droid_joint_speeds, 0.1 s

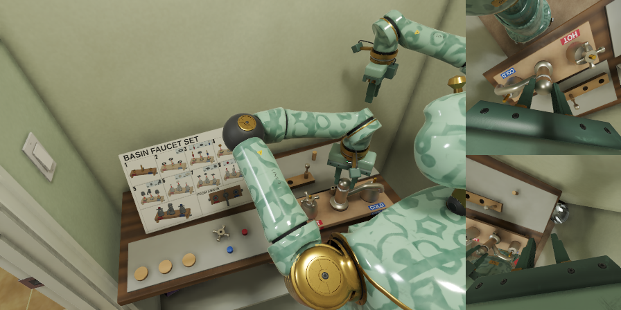R joints 123 26 -94 71 -119 130 -37, 565 -173 1140, 0 -1 -100, 59 -81 1, 32. L joints 122 14 -100 115 -99 92 -152, 361 6 1012, 0 0 -100, 66 75 0, 32. Torso joints 281. Base. Camera -97 382 1675, 71 -9 -70, -23 -97 -10

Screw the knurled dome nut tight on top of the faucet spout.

[0.00, 0.00, 0.00, 0.00, 0.00, 0.00, 0.00, 0.71, 0.00, 0.00, 0.00, 0.00, 0.00, 0.00, 0.00, 0.80, 0.000, 0.000, 0.000, 0.00]
